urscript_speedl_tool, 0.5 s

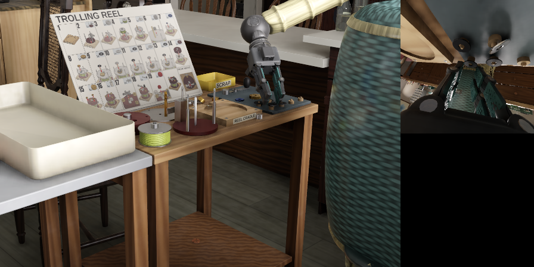R 206 421 1562, 18 66 -73, 97 0 23, 27. Camera 473, 0 33 95, 100 -1 0

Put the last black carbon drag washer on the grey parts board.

speedl(in_tool([0.012, 0.000, 0.010, 0.00, 0.00, 0.00]), a=5)
rq_move(199)
